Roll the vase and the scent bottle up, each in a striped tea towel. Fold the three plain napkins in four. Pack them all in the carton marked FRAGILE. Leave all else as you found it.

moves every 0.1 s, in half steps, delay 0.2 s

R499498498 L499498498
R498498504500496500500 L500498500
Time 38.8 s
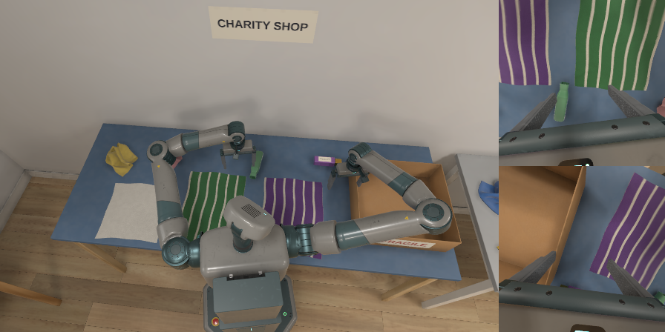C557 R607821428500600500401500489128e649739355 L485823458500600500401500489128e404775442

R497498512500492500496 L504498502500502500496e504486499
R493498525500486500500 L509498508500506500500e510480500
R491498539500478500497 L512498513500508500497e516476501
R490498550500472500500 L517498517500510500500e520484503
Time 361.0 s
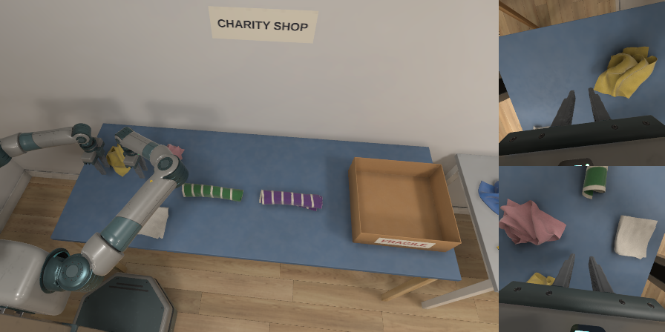C557 R365830452499600492488492401035e427742401 L318830457499600493508507599033e239756431

R455498560509506498497 L491498549507484500500
R457498559509506498500 L491498549509484498500
R459498555509506498500 L493498545507484500500
R468498544507506500500e452500523 L493498535507488500500
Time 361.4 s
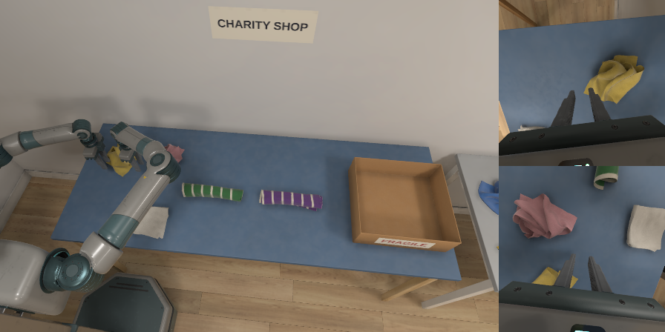C557 R358830463500600496484496401032e417743407 L316830466500600497499503600033e240756431

R475498531e460502520 L496498525506490501500
R486496518504502499500 L498498514
hold
hold
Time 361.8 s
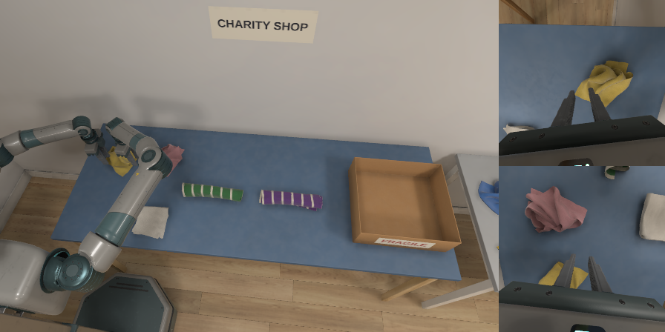C557 R353830470500600499482499402032e411743410 L315830472500600500492500600033e241756431

hold
R505498494 L505506496
R510498490 L512514496500498500500
R519498481 L522524493500496500500
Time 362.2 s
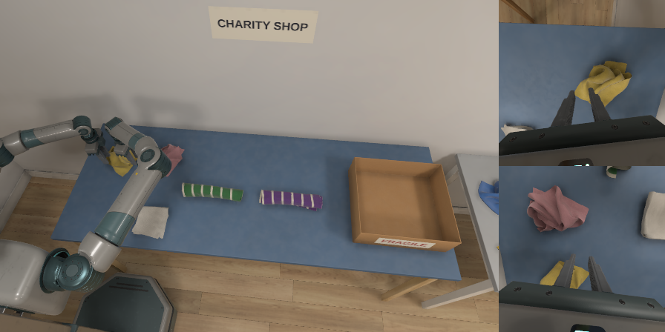C557 R353830470500600500482500402032e411743410 L316830472500600500492500600033e241756431

R525498477 L528532491502494499497
R530498470 L533540491502494499500e534524499
R532498466 L531544492502494499500e537524500
R533498463 L525544494500494500500
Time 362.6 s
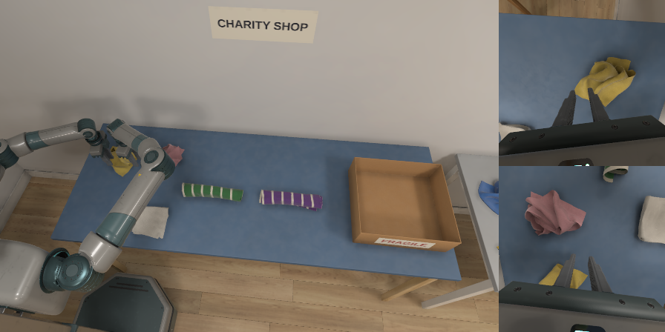C557 R357830466500600500482500402032e416743407 L321836471500600500489500599030e245759431

R533498463 L520546493500494500500
R531498462 L514546495500494500500
R533498461498500501500 L505546496
R534498458 L500544497
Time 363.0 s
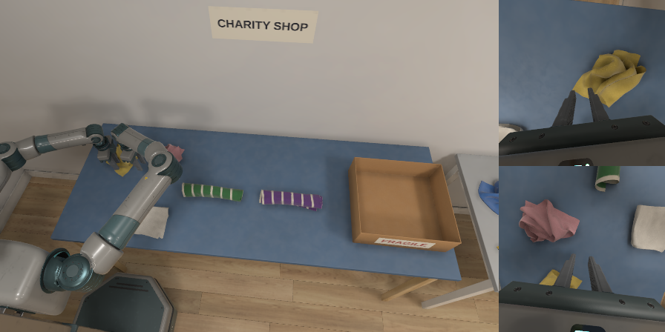C557 R364830460500600501482501402032e424742403 L325845470500600500485500599030e250764431

R534498458e535492474 L499544498502498499500
R531498457e534494475 L499540498
R529498459 L499536498
R524496465 L498528497
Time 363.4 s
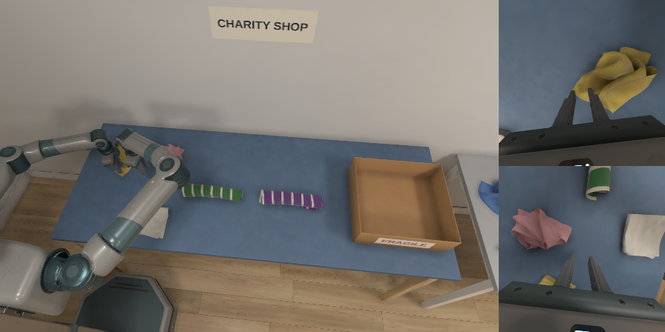C557 R370830453499600500482500402032e431741397 L325853470500600500484500599030e251769430

R518498474 L499522498
R508498484
hold
R498498497
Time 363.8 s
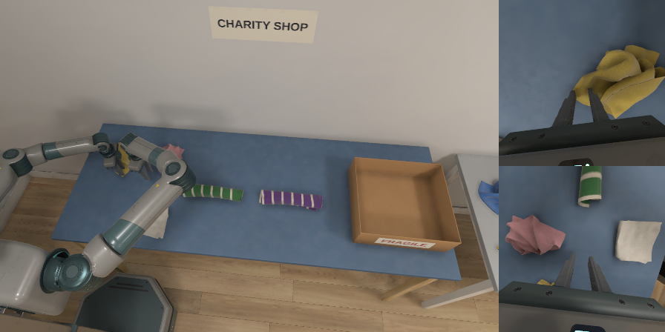C557 R374830448499600500482500402032e436741394 L325857470500600500484500599030e252772429

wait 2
L498500497
L498502497
L496504498
L497504500
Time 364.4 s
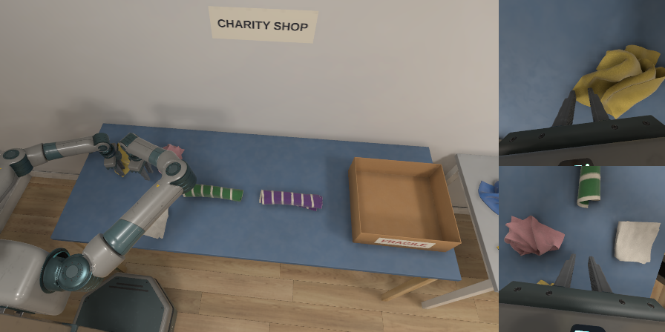C557 R374830448500600500482500402032e436741394 L325858470500600500484500599030e252772429

L497506500500500500490
hold
L498504497
L498504497500500500497
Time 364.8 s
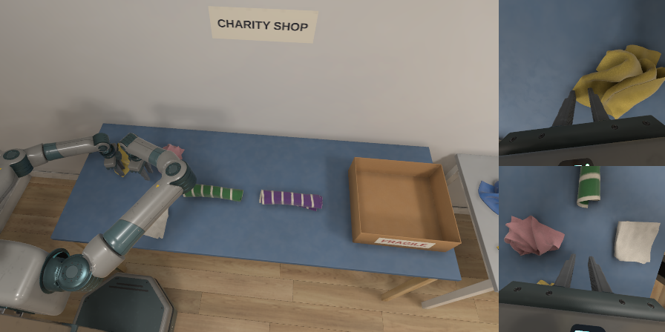C557 R374830448500600500482500402032e436741394 L325858470500600500484500599021e252772429

hold
hold
L496504498501500502491
hold
